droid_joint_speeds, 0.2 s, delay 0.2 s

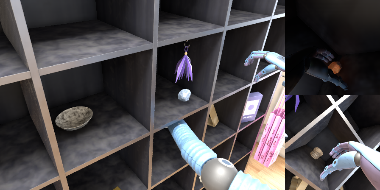R joints 125 38 -85 117 -143 86 -103, 762 -82 497, 69 -7 -72, 72 1 69, 69, tips 15 0 143, 23 84 142, 6 84 142, -10 84 138. L joints 104 17 -115 50 46 -72 100, 1109 294 56, 27 28 -92, -59 -71 -39, 93, tips 15 11 144, 23 -97 143, 6 -97 142, -10 -98 137. Torso joints 220. Camera 329 844 914, 69 -51 -52, -59 -81 1

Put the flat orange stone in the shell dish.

[0.00, 0.00, 0.00, 0.00, 0.00, 0.00, 0.00, 0.40, 0.000, 0.000, 0.000, 0.000, 0.000, 0.000, 0.000, 0.000, 0.000, 0.000, 0.000, 0.000, -0.08, -0.13, 0.03, -0.38, 0.10, 0.20, -0.52, 0.14, 0.000, 0.000, 0.000, 0.000, 0.000, 0.000, 0.000, 0.000, 0.000, 0.000, 0.000, 0.000, 0.000]
